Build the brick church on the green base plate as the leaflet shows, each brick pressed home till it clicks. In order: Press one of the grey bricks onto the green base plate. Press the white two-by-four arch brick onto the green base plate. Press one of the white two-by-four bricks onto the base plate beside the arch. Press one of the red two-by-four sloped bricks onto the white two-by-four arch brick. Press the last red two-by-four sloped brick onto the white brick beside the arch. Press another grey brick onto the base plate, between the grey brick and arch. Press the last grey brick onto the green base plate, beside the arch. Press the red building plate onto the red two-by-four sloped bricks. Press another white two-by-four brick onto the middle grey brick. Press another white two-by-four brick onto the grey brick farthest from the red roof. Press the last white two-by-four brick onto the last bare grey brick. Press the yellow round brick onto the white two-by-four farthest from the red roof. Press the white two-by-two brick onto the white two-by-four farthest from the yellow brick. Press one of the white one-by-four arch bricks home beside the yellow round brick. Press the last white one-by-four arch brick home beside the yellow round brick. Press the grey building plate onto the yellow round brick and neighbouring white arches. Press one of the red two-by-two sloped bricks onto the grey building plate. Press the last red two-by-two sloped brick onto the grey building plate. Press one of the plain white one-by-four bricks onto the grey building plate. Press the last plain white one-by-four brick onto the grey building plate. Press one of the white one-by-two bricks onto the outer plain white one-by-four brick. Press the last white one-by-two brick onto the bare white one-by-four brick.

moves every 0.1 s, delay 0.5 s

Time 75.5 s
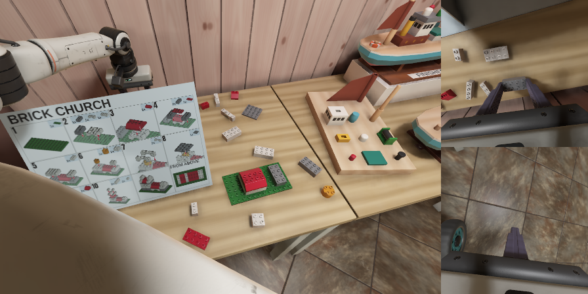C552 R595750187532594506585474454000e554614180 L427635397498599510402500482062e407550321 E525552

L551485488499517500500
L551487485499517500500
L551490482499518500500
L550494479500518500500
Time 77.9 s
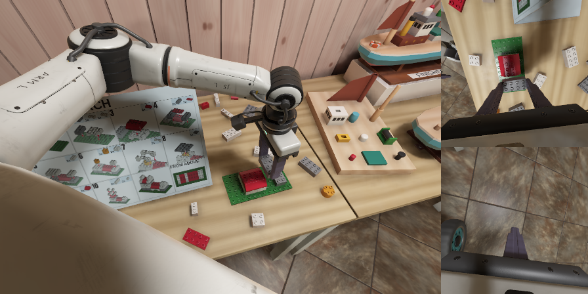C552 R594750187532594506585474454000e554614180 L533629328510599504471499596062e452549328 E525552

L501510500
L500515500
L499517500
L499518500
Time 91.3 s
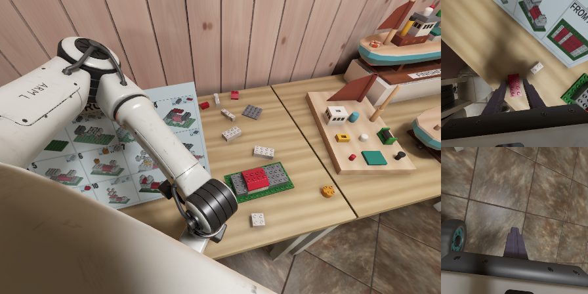C552 R594750187532594506585474454000e554614180 L482645285481598508540500592047e443554328 E525552

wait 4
L500495500
L500487500
L502476502500499500500
L505468505500497500500
L517473516500492500500
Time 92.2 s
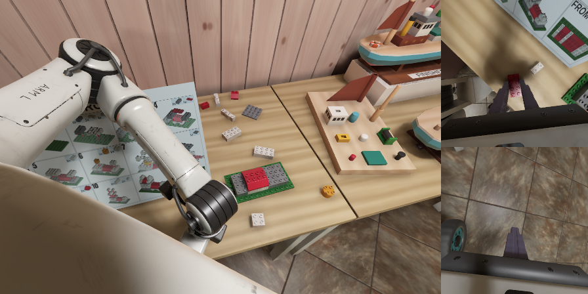C552 R594750187532594506585474454000e554614180 L482645285481598508540500592031e443554328 E525552

L529484528500486500500
L534490534500483500500
L535492535500482499500
L536492534500483499500
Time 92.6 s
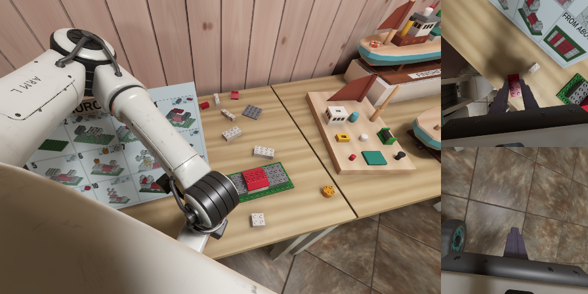C552 R595750187532594506585474454000e554614180 L482637286481598508539500592031e442550329 E525552

L536491535501483499500
L536494535501483499500
L535500534501483500500
L531506531501484500500
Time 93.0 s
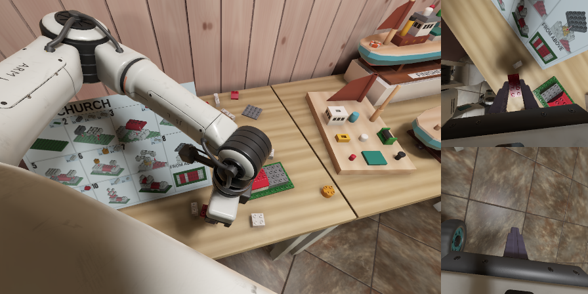C552 R594750187532594506585474454000e554614180 L497629300480598502515501599031e445544329 E525552

L527509526501487500500
L519509519501491500500
L511506512501495500500
L505503505
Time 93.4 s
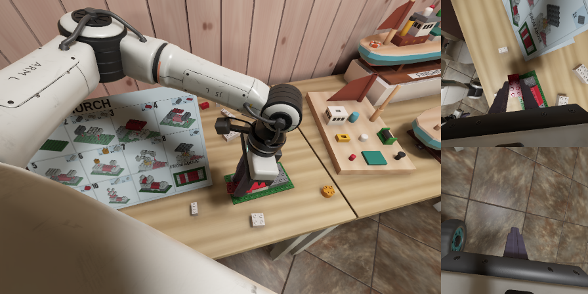C552 R594750187532594506585474454000e554614180 L511627314480598497491501600031e451544329 E525552

L502501501500499499500
hold
L499500500500500500500
L499501500
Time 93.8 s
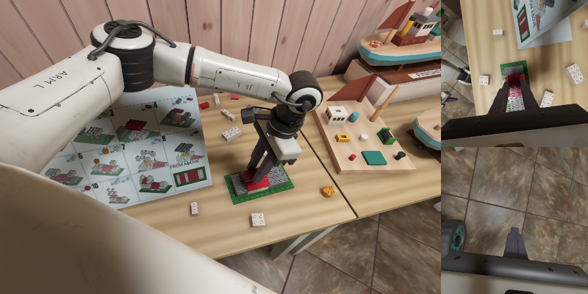C552 R594750187532594506585474454000e554614180 L522630324480598494473500596031e462547326 E525552

L500504500
L500508500
L500509500
L500506500500500500510
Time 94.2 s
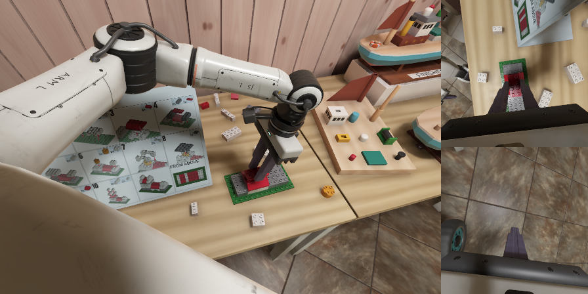C552 R594750187532594506585474454000e554614180 L522630324481598494472501596031e462547326 E525552

L500503500
L500501500
hold
hold
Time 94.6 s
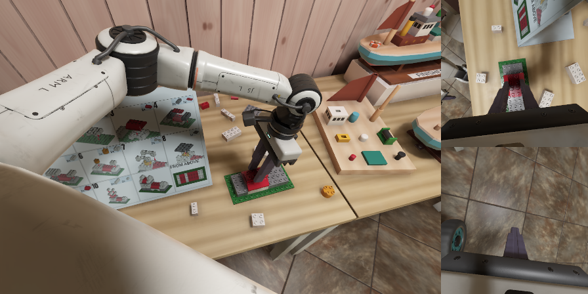C552 R594750187532594506585474454000e554614180 L522633324480598494472500596031e462548326 E525552

hold
hold
hold
hold
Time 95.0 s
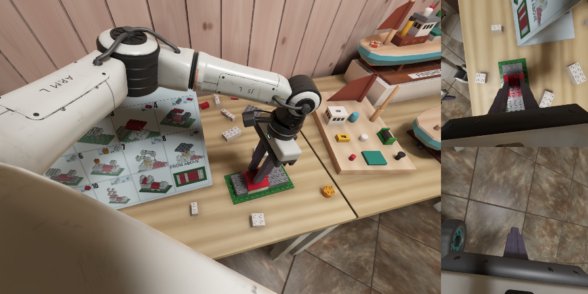C552 R594750187532594506585474454000e554614180 L522633324480598494472500596041e463548326 E525552

hold
L499499501500500500460
hold
L500500500
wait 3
L500499500
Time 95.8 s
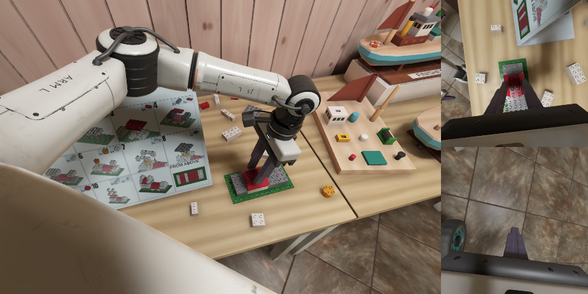C552 R594750187532594506585474454000e554614180 L522633325480598494472500596035e462548326 E525552

L500498500
L500498500
hold
hold
L500502500
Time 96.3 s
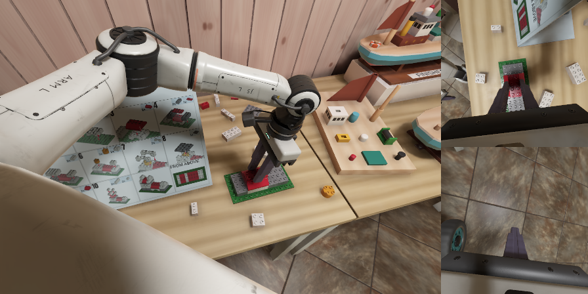C552 R594750187532594506585474454000e554614180 L522633325480598494472500596031e462548326 E525552

L500504500
L500504500
L500502500
hold
hold
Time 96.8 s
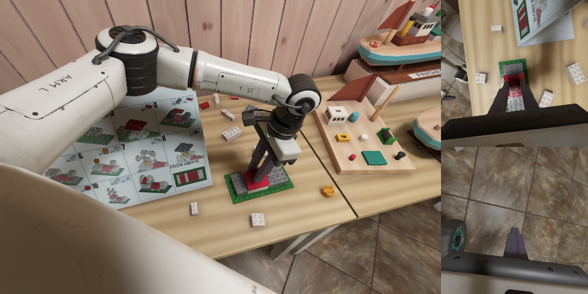C552 R594750187532594506585474454000e554614180 L522633325480598494472500596031e462548326 E525552

L500503500
L500504500500500500510
L500502500
L500501500
L500500500
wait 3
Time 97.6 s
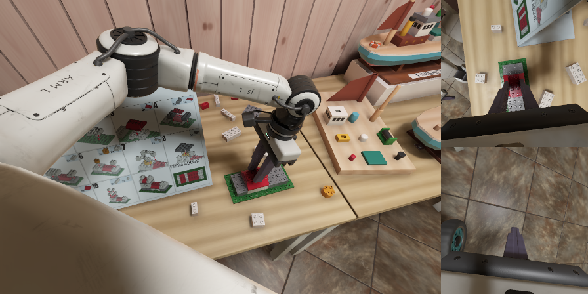C552 R595750187532594506585474454000e554614180 L522633325480598494472500596032e463549326 E525552

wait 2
L500495500
L500491500500500499500
L500492500501500497500
L501495501502500495500
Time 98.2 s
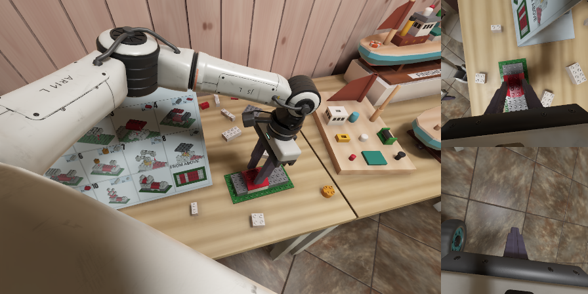C552 R594750187532594506585474454000e554614180 L522633325480598494472500596041e463548326 E525552

L501498501502500493500
L501500500502500492500
L501501500502500492500
L502501500502500493500
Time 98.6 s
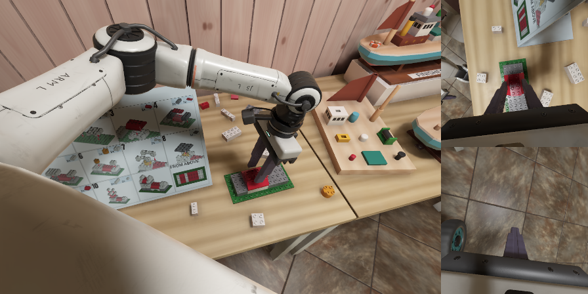C552 R594750187532594506585474454000e554614180 L522630325482598495472500596041e461547327 E525552

L502500500502500494500
L501500500501500496500
L500500500500500498500
hold
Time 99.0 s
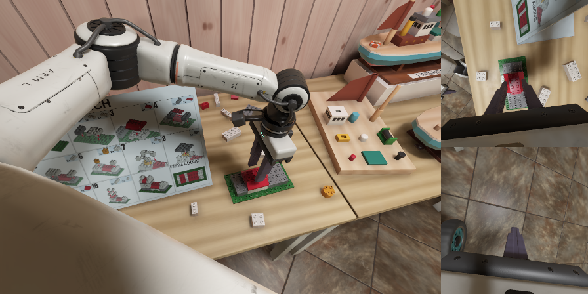C552 R595750187532594506585474454000e554614180 L523630325494600498472500596041e453547328 E525552

hold
L500500500500500500466
hold
hold
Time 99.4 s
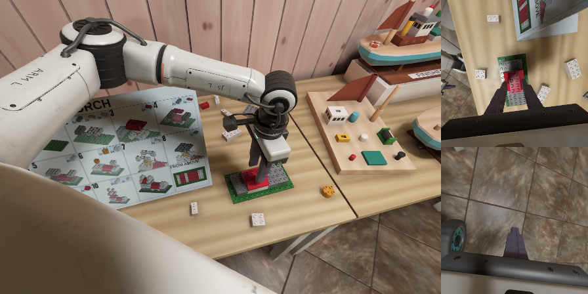C552 R594750187532594506585474454000e554614180 L523630325500600500472500596041e449547329 E525552

hold
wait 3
L500503500
L500507500
L500509500
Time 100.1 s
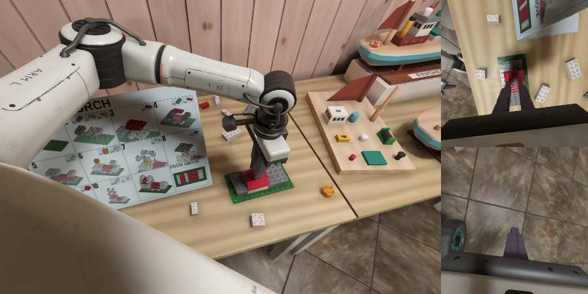C552 R594750187532594506585474454000e554614180 L523630325500600500472500596003e449547329 E525552

L500509501
L500513500
L499514500
hold
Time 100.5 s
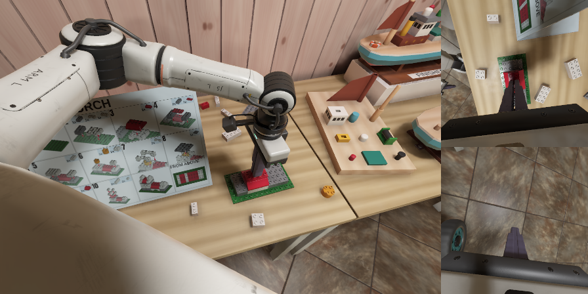C552 R594750187532594506585474454000e554614180 L523631325500600500472500596003e449547329 E525552

hold
L499508499
L498504499
L499503499
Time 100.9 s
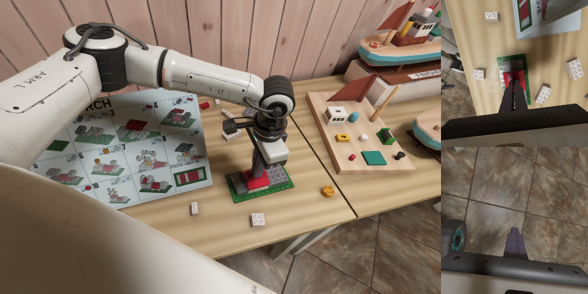C552 R595750187532594506585474454000e555614180 L524632326501600500472500596003e450548329 E525552

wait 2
L499501500
L499498500500500500540
L499493500500500500540
L500488500500499500540
L502484505500494500540
L504484510500489500540
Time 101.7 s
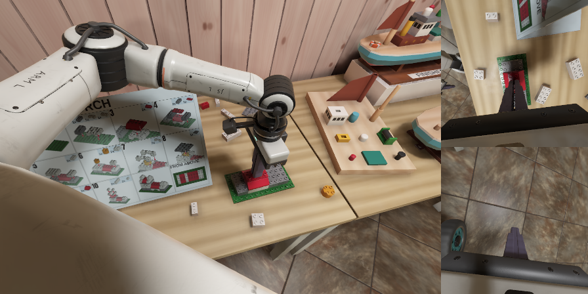C552 R594750187532594506585474454000e554614180 L523632325500600500472500596003e450548329 E525552

L505491513500486500536
L506497514500484500500
L507500515500483500500
L507501516500482500500
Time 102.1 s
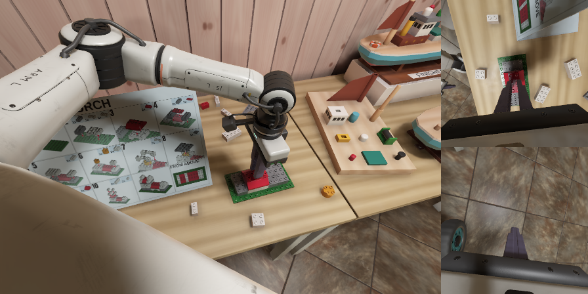C552 R594750187532594506585474454000e554614180 L523628325500600500471500596037e449546329 E525552

L506501516500482500500
L506500515500483500500
L506499515500483500500
L506499516501482500500
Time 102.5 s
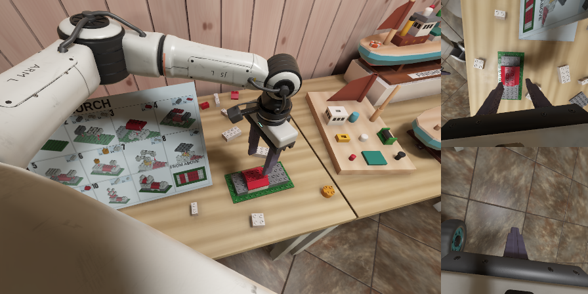C552 R594750187532594506585474454000e554614180 L525625331500600500450500586079e452545329 E525552

L507501516501482500500
L507502516500483500500
L506505516500483500500
L506507515501483500500
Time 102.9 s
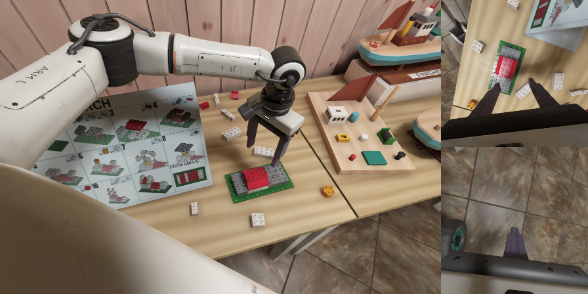C552 R594750187532594506585474454000e554614180 L528625338500600499428500569079e455546328 E525552

L506508514501484499500
L505507512500487499500
L503505509500491500500
L502504505501494500500
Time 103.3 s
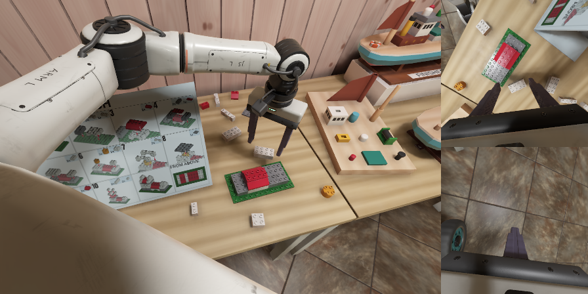C552 R594750187532594506585474454000e554614180 L531625345500600500412500547079e460547327 E525552

L501502502
L500501500500500500500
L500500500
hold
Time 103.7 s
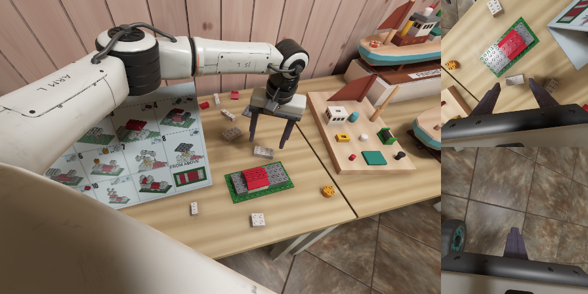C552 R594750187532594506585474454000e554614180 L534629351500600499403500526079e464549325 E525552

hold
L500504500
L500510500
L500518500
L500523500
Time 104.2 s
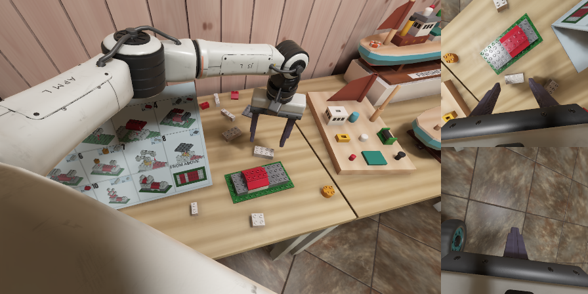C552 R594750187532594506585474454000e554614180 L534629352500600500403500523079e465549325 E525552

L500524500
L501521500
L500516500
L500511501500500500460
L500506500500500500460
